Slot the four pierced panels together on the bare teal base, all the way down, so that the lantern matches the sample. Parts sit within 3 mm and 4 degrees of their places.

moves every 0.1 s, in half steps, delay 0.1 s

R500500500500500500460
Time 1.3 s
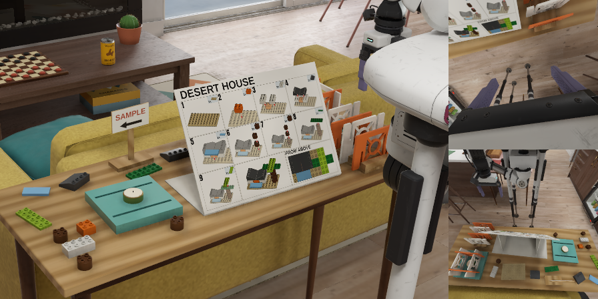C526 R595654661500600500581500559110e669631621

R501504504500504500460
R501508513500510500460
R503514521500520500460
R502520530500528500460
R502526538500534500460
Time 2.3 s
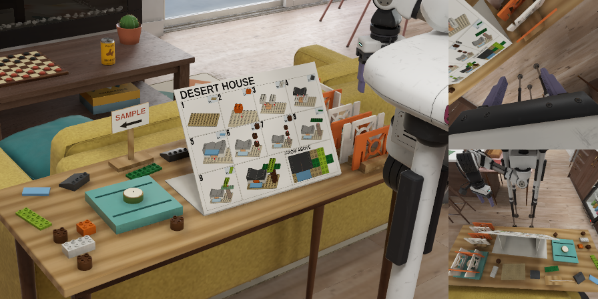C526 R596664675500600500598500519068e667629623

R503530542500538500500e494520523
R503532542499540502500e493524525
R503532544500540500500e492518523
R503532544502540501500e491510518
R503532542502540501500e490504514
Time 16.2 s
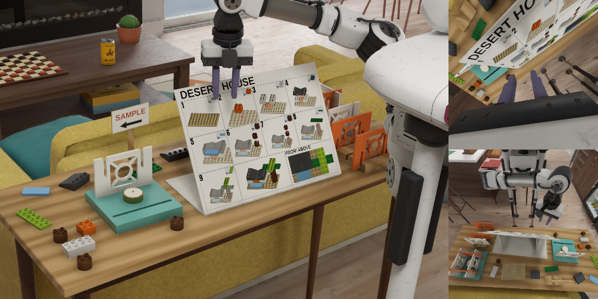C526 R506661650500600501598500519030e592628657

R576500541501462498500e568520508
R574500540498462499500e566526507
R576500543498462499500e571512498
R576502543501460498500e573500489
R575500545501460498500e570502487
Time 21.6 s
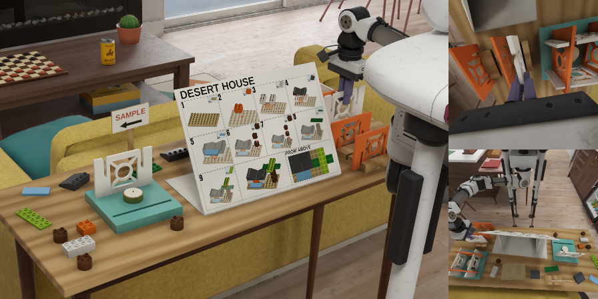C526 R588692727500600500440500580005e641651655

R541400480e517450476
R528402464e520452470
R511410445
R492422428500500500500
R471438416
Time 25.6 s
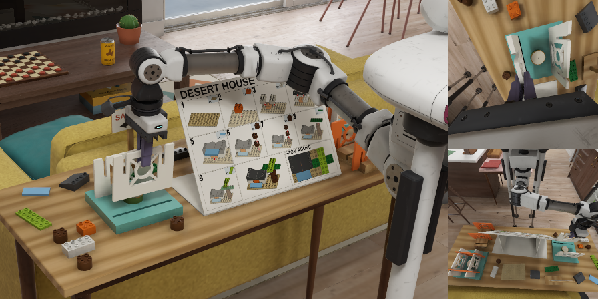C526 R460694623495600503445494583005e550642647

R500510500
R500504500
hold
hold
R500502500e502492499
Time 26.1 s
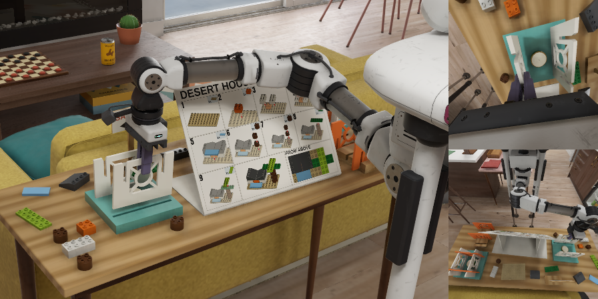C526 R460697623495600503445494583005e550644648

R500506500499500502500
R500508500
R499510502
R499510502499500502500
R500510500
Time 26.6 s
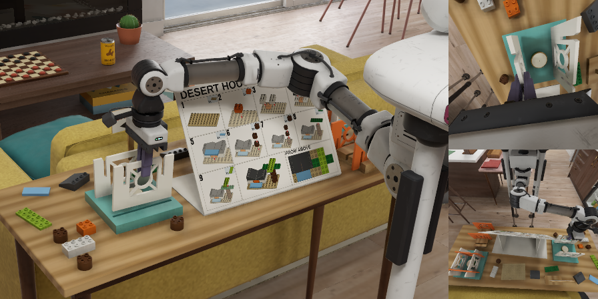C526 R460699624494600503445494583005e550644648

R500510500
R500510500
R501508498
R502504499
R504502499
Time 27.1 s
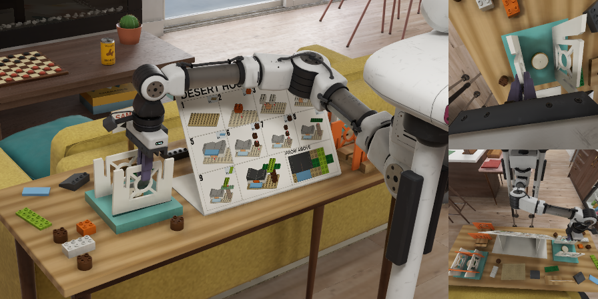C526 R460702623493600503445494583005e550645649

R504502499
R502504499499500498500
R498506501497502495500
R495508503498502493500
R495510503498500493500
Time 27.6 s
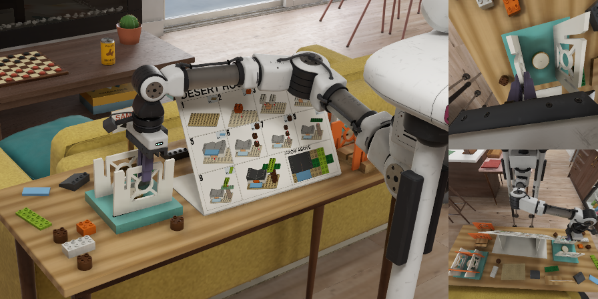C526 R460702624495600502445495583005e550645649

R495510503497500495500
R495510503497500495500
R498510501
R498512499
R500510500
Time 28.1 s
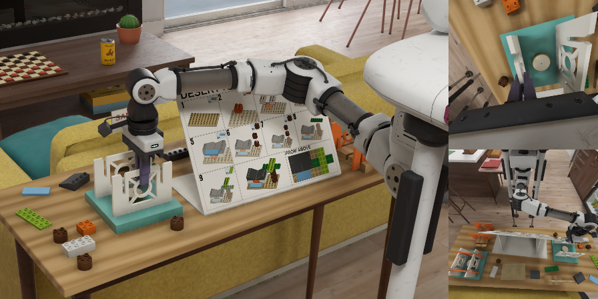C526 R459706624499600501445499583005e547648647

hold
hold
R500504500500500500525
R500502500
hold
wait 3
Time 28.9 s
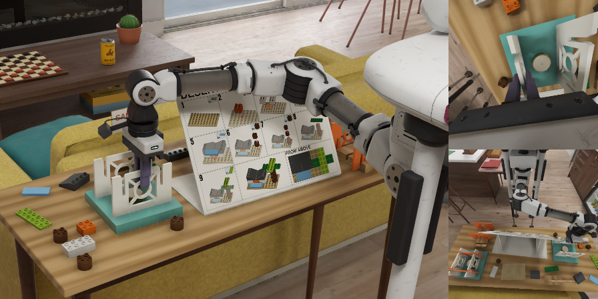C526 R459706624499600501445499583019e547648647

hold
hold
hold
R500480500
R500460500e502476494
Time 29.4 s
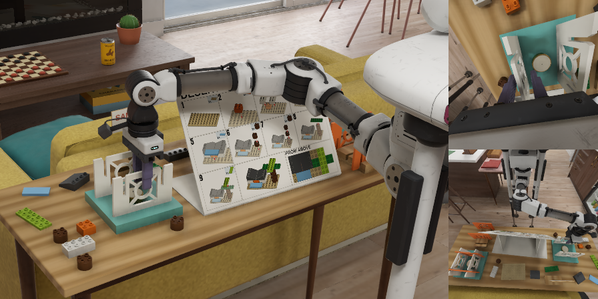C526 R459706624499600501445499583030e547648647

R502434501e502466492
R508418502e506458491
R528412510e524456502
R551416518e548456515
R574426526500498500500e568460526
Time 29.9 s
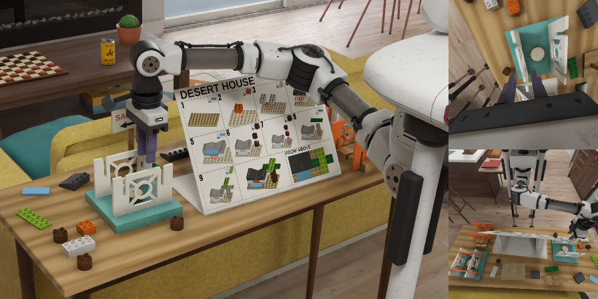C526 R464685626499600501445499583030e552638648

R587440531e581466532
R594454535e588474534
R597462538e593480531
R599470541e596486528
R600478543499498498500e597494526
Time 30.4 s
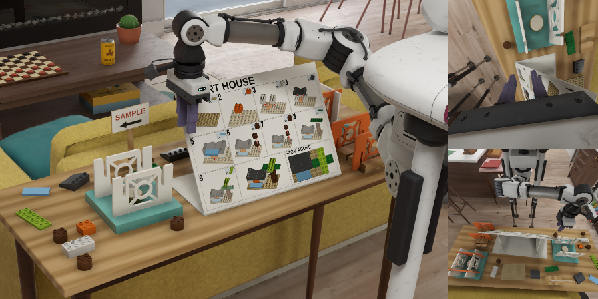C526 R488673635498600501444498583030e576631655

R600486545e600500522
R601492548e601508519
R601496550e602510513
R600500552e599514508
R598504551500498500500e601516502
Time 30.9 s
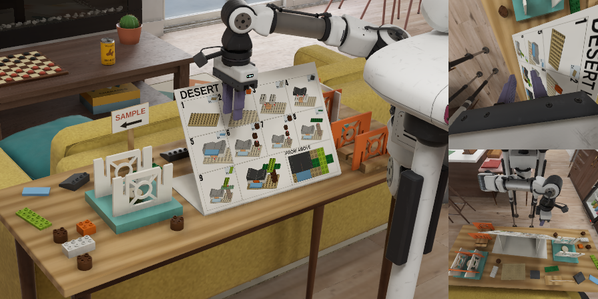C526 R511670646499600500443499582030e596632659

R598506553e598520497
R598504553e595522492
R597504555e590524489
R597502555e588518482
R596502552501498498500e590492466
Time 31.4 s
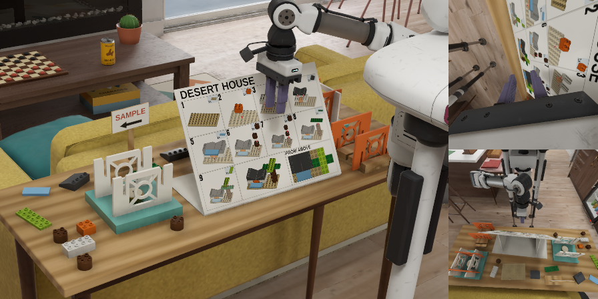C526 R536672660499600500443499582030e622637658

R596500552e585490461
R598500553e578504463
R598504553e573516466
R596508552500498500500e570496455
R596512552e564496455
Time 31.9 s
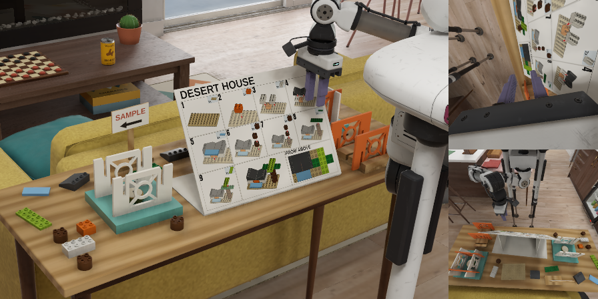C526 R561672673499600500442499581030e644639650

R596514552e556510461
R593522554e550520468
R593528554e546500459
R592532551501498498500e542498459
R590540549e535514470
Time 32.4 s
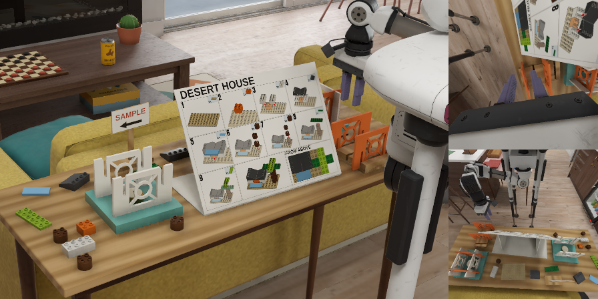C526 R586677687499600500441499581030e659640639

R582552549e532536482
R575560545e526540486
R553562533e522538489
R534556521e514530493
R516542510e509522496
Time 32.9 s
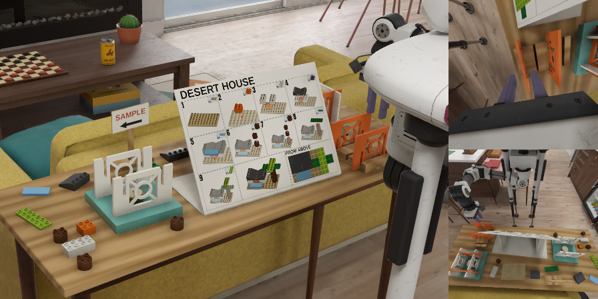C526 R604691697499600500440500580030e666647633

R507526504e505510497
Re502506499
R500502500
hold
hold
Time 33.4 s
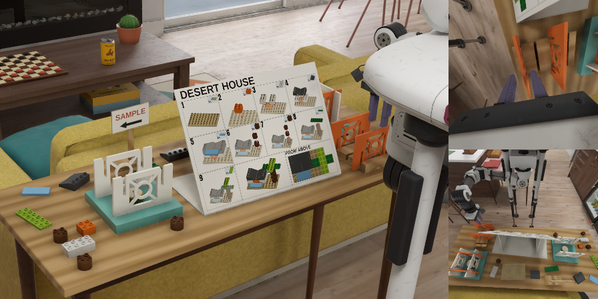C526 R606696698500600500440500580030e668651633

R500520500
R500538500
R500550500
R500550500e504520499
R500544500e502514501
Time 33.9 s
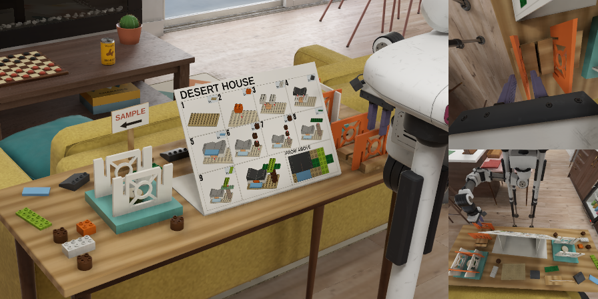C526 R606705698500600500440500580030e668655633

R500532500500500500470
R500518500
R500508500
hold
hold
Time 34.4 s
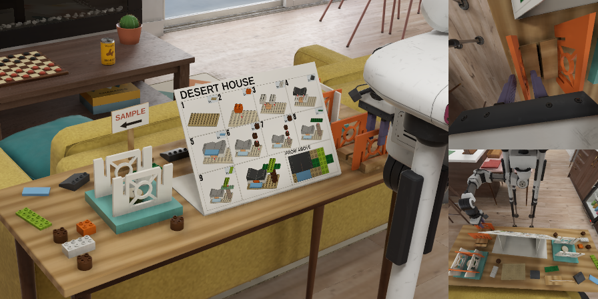C526 R606710698500600500440500580030e669657633

hold
hold
hold
hold
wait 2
R500476500
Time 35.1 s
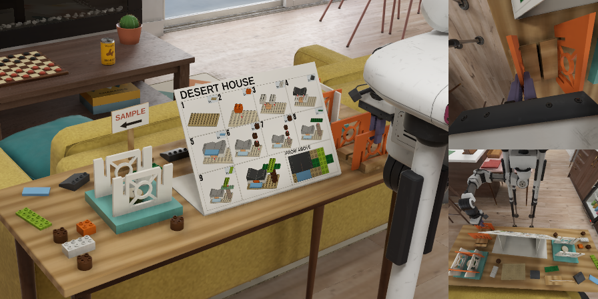C526 R606710698500600500440500580005e669657633

R499448498
R491420487500508500500e495456497
R482410474500520500500e493446494
R465410460500526500500e488446497
R452420448498526499500e488452497
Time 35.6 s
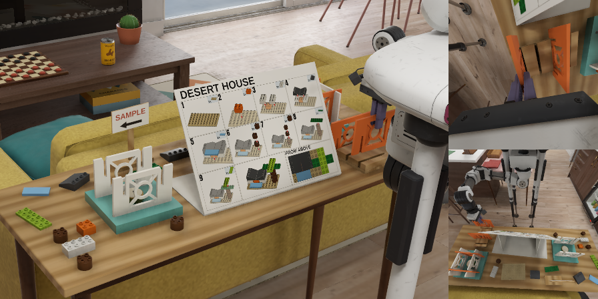C526 R604696696500600500446500584005e668649632

R437430442498526499500e481450503
R431440440500528500500e476448504
R425448439500528500500e473450507
R421454440499526502500e466450510
R415458440498526501500e459450514
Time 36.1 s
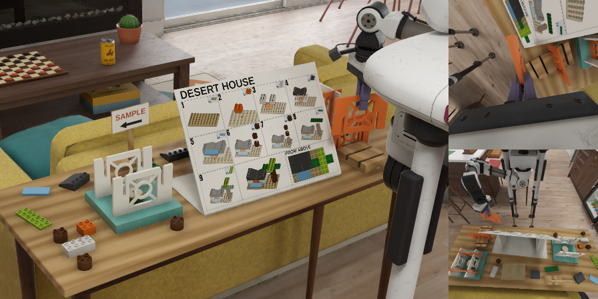C526 R588678681500600501468499595005e663636633

R412464441498528499500e455470527
R410468443500528500500e448484538
R409470445499526502500e443480536
R409472445500526500500e435486543
R407474444500528500500e427484543
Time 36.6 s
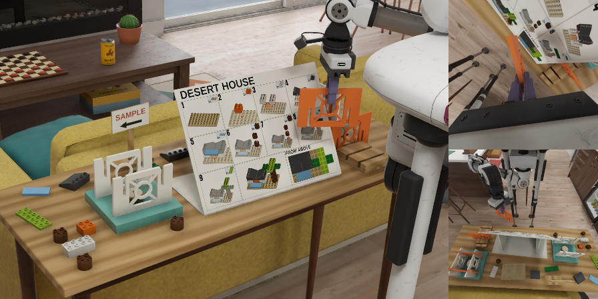C526 R566669666500600501491499600005e650628640

R407478446500528500500e422492545
R406476448499528502500e417488538
R407476446499526502500e409494538
R407478446500526500500e401500538
R405480446500528500500e399498531
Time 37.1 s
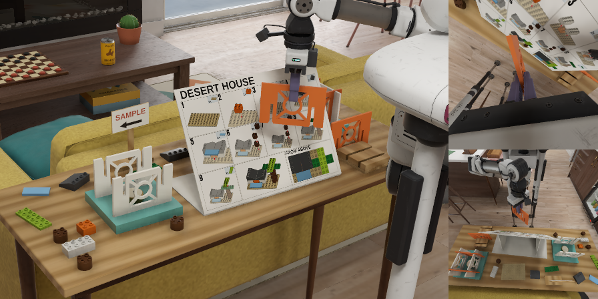C526 R541662652500600501515499599005e630625650

R404480448499528502500e395494522
R406478448499528502500e396492511
R404478448500526500500e394484501
R401478451500526500500e386494499
R400480455502526501500e390492492
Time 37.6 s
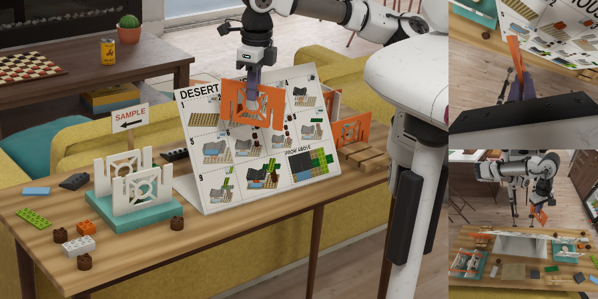C526 R517657639501600501539499592005e602623655

R397488466501528502500e390504487
R394496478501528502500e391510483
R392508492499526502500
R393520507500526500500
R397536520500528500500
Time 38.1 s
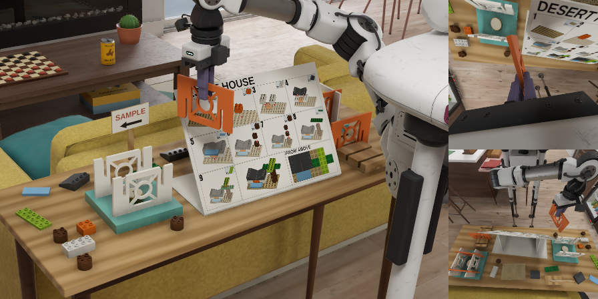C526 R490654631501600501560499580005e573623651

R405548531501528502500
R415562538501526502500
R428570539501526502500e446534486
R448570532502522501500e463530490
R467560522502518501500e478528498
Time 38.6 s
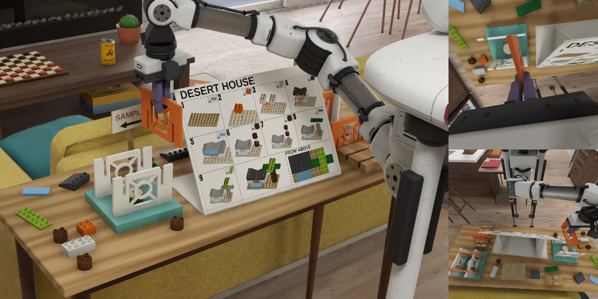C526 R467667637501600501577499563005e554631645

R486542513499512502500e495516505
R494528507499506502500e500510506
hold
R499504502
hold
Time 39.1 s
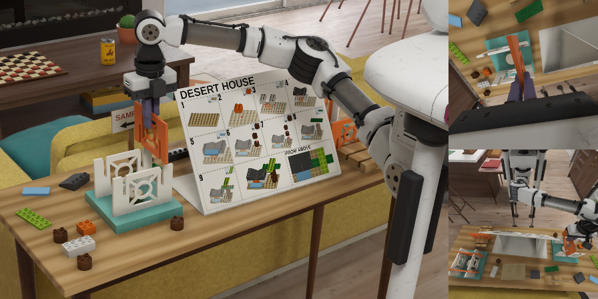C526 R462677640501600501583499556005e551635645

R502500501500502500500
hold
hold
R501506498
R501512496499500502500
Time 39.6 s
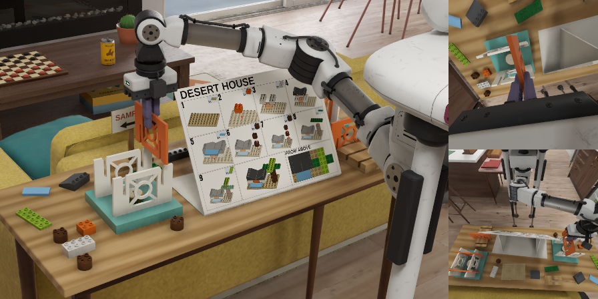C526 R463677641501600501584499555005e551635646

R501518498
R500520500
R500524500
R500528500
R502530501
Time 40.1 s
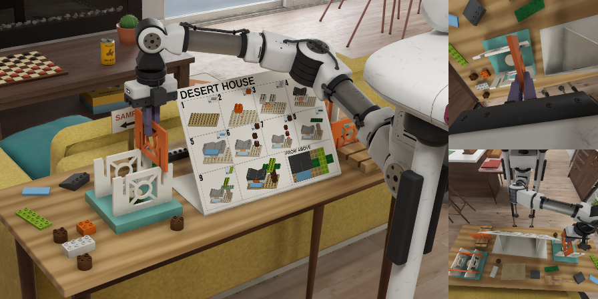C526 R463683640500600501583500555005e552637647

R502530501
R500532500
R500532500
R500530500e501510504
R500528500e503506503
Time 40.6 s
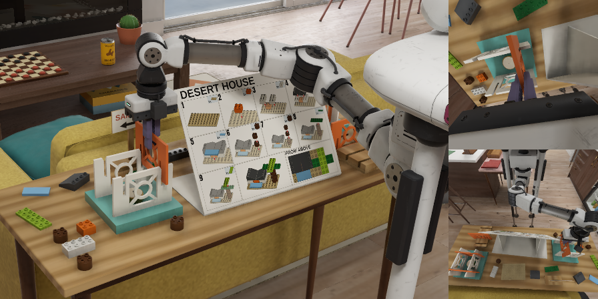C526 R463691640500600501584499555005e552641649

R500528500
R500532500
R500532500
R500532500
R500532500
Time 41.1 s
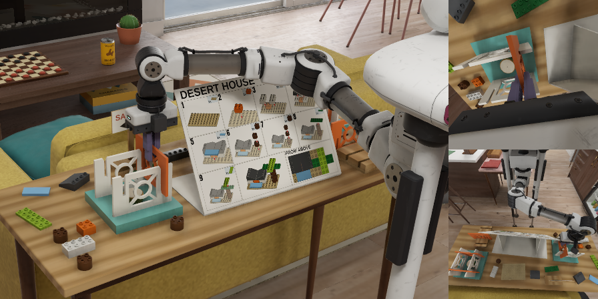C526 R463699640500600501583499555005e553645650

R500530500
R499524502
R500520500
R500514500
R500510500
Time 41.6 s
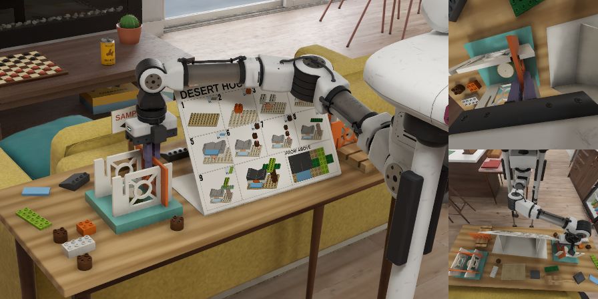C526 R463705640500600501583499555005e553648651

hold
hold
R500504500500500500525
R500502500
Re501490498
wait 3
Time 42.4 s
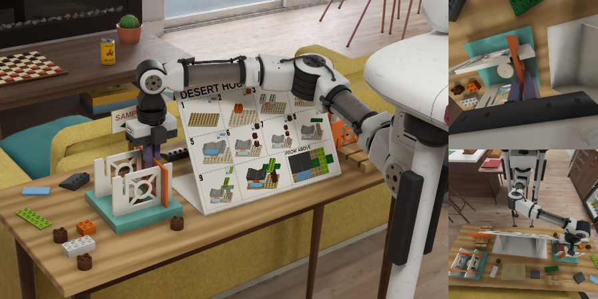C526 R463706640500600501583500555005e553647651

hold
hold
hold
hold
R500482500
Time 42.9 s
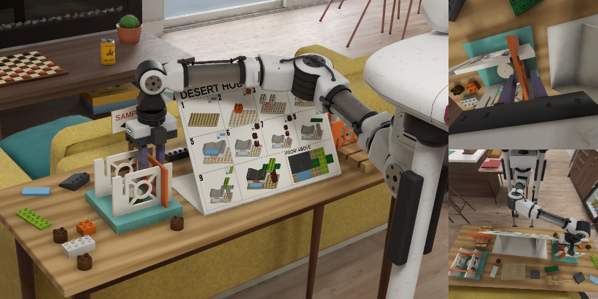C526 R463706640500600501583500555030e553647651

R500460500
R501432498500498500500
R504416493500494500500
R520408480500484500500e512454493
R536406472500476500500e527450499
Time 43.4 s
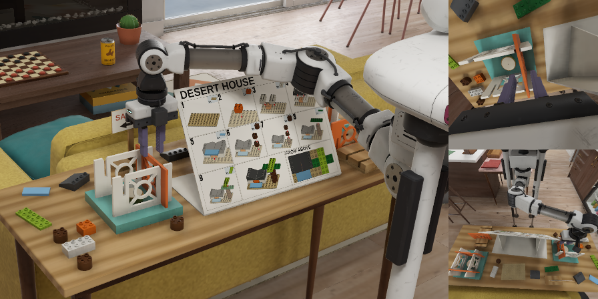C526 R464689638500600501581500559030e554640649

R558412478500472500500e547452508
R575422491500472500500
R591438510501472498500
R598452522501470498500
R601466533500470500500e594492529
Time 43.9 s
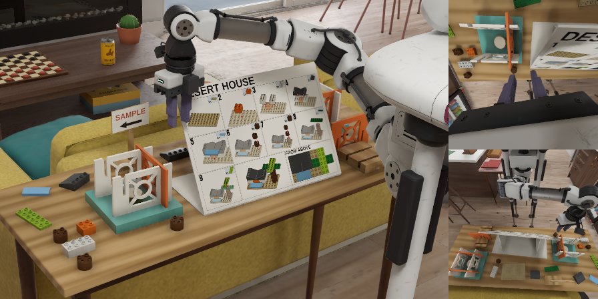C526 R481671637499600501565499576030e566632653

R601476539498472499500e599494524
R602484546499472498500e598502522
R601490550499472498500e596512519
R600496553501472498500e597520518
R599500555500472500500e596526513
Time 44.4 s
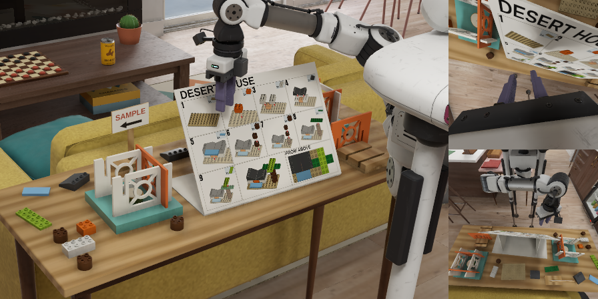C526 R509666649499600501542500591030e596633660

R599502555500472500500e593528508
R599504557499472498500e594514496
R596504559499472498500e595502486
R596504559501472498500e592502481
R597506557500470500500e592496473
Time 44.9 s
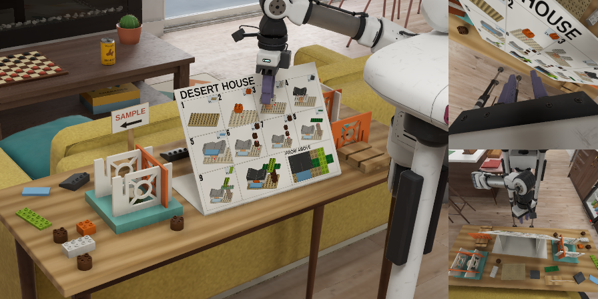C526 R532667662499600500520500598030e616636659

R597508557500470500500e586504473
R594506558501472498500e581498468
R594506558501472498500e573496466
R594506560501472498500e564506469
R594506560500472500500e560506468
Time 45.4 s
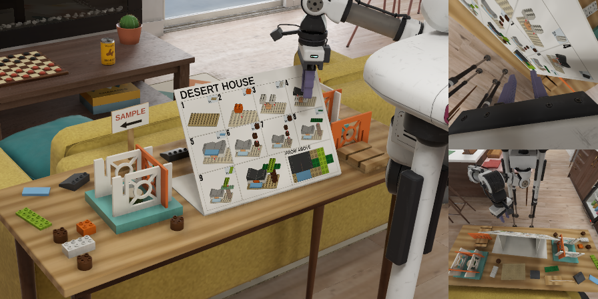C526 R556668677499600500494500600030e638636652

R591510563500472500500e552498466
R588512567500472500500e542504474
R580520571500470500500e530506481
R573530577501470498500e520504487
R561542581502472499500e511516499
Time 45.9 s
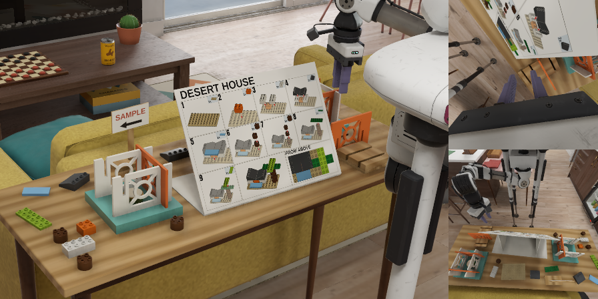C526 R579672694499600499469501595030e650638645

R551554580502472501500e504532509
R541570577502472501500
R533576571502472499500
R522572551502476499500
R512562534502482501500e497530510
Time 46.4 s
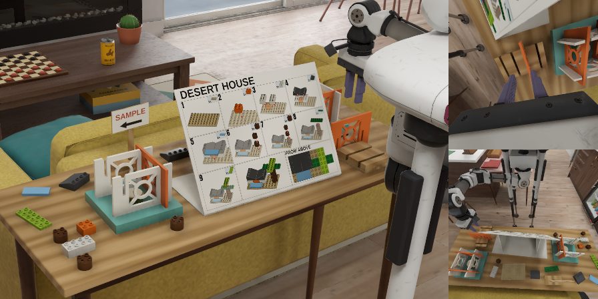C526 R591688713500600499447500585030e651646647

R506544516500488500500e501518502
R502526507500492500500
R498512501
hold
hold
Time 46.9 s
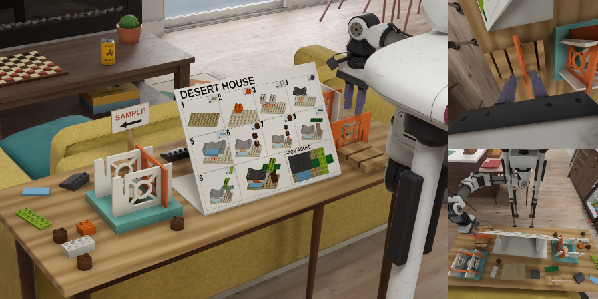C526 R592696717500600499440500580030e651651649

R500500500
R500504500
R500518500
R500536500
R500548500
R500550500
